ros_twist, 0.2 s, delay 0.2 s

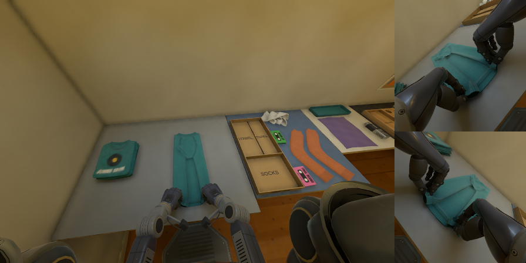R 282 -76 18, 7 13 -99, 93 34 11, 0, tips 16 35 124, 20 50 126, 4 52 124, -13 47 121, -27 49 109. L 287 54 17, 7 -14 -99, -93 35 -12, 0, tips 17 -32 124, 21 -46 124, 7 -47 125, -13 -47 121, -28 -48 109. Base. Camera 106 -10 741, 65 -9 -76, -14 -99 0

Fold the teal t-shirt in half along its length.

right_twist: {linear: {x: 0.011, y: 0.000, z: 0.036}, angular: {x: 0.00, y: 0.00, z: 0.00}}
right_gripper: {position: 0.000}
right_thumb: {thumb_x: 0.000, thumb_y: 0.000, thumb_z: 0.000}
right_index: {index_x: 0.000, index_y: 0.000, index_z: 0.000}
right_middle: {middle_x: 0.000, middle_y: 0.000, middle_z: 0.000}
right_ring: {ring_x: 0.000, ring_y: 0.000, ring_z: 0.000}
right_little: {little_x: 0.000, little_y: 0.000, little_z: 0.000}
left_twist: {linear: {x: 0.009, y: 0.000, z: 0.036}, angular: {x: 0.00, y: 0.03, z: 0.00}}
left_gripper: {position: 0.000}
left_thumb: {thumb_x: 0.000, thumb_y: 0.000, thumb_z: 0.000}
left_index: {index_x: 0.000, index_y: 0.000, index_z: 0.000}
left_middle: {middle_x: 0.000, middle_y: 0.000, middle_z: 0.000}
left_ring: {ring_x: 0.000, ring_y: 0.000, ring_z: 0.000}
left_little: {little_x: 0.000, little_y: 0.000, little_z: 0.000}
cmd_vel: {linear: {x: 0.000, y: 0.000}, angular: {z: 0.00}}
